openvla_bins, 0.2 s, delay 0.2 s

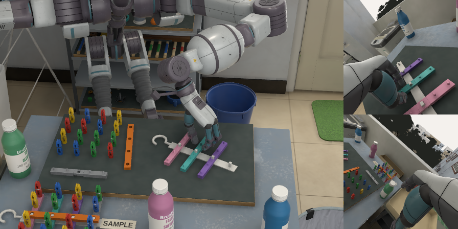R -558 -213 1677, 1 78 63, 25 60 -76, 119, tips 21 -14 152, 30 130 154, 6 130 155. L 93 87 1794, 3 78 62, -80 -35 48, 20, tips 22 -37 153, 30 -79 154, 6 -76 155. Camera 1240, -1 -78 -63

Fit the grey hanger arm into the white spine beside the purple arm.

128 128 128 128 128 128 255 128 128 128 128 128 128 128 128 128 92 131 114 129 149 146 85 128 127 128 128 128 128 128 128 128
